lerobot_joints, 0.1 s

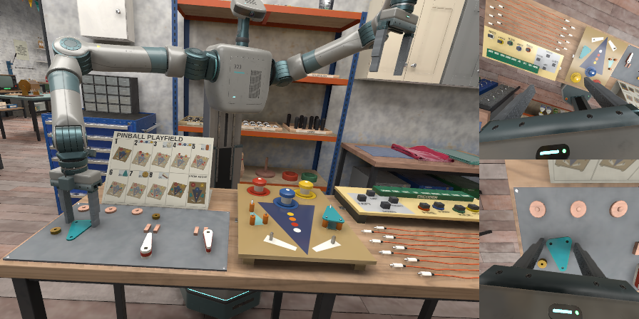R joints 64 91 -106 94 -93 48 -139, 341 -683 13, 0 0 -100, 60 80 0, 77. L joints 120 35 -97 83 -67 103 -131, 631 229 533, 0 0 -100, 0 -100 0, 128. Torso joints 832. Base. Camera 1130 -598 452, -82 48 -30, 48 87 7
{"right_j1.pos": 63.5, "right_j2.pos": 90.6, "right_j3.pos": -105.9, "right_j4.pos": 93.7, "right_j5.pos": -92.9, "right_j6.pos": 47.8, "right_j7.pos": -138.9, "right_grip.pos": 60, "left_j1.pos": 120.2, "left_j2.pos": 34.8, "left_j3.pos": -97.1, "left_j4.pos": 82.9, "left_j5.pos": -66.6, "left_j6.pos": 103.2, "left_j7.pos": -130.8, "left_grip.pos": 100, "t1.pos": 832.0, "forward.pos": 0.0, "left.pos": 0.0, "turn_left.pos": 0.0}

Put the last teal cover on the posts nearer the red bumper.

{"right_j1.pos": 63.5, "right_j2.pos": 90.5, "right_j3.pos": -105.9, "right_j4.pos": 93.6, "right_j5.pos": -92.8, "right_j6.pos": 47.8, "right_j7.pos": -139.5, "right_grip.pos": 29, "left_j1.pos": 120.2, "left_j2.pos": 34.8, "left_j3.pos": -97.1, "left_j4.pos": 82.8, "left_j5.pos": -66.6, "left_j6.pos": 103.2, "left_j7.pos": -130.8, "left_grip.pos": 100, "t1.pos": 832.0, "forward.pos": 0.1, "left.pos": 0.1, "turn_left.pos": 0.0}
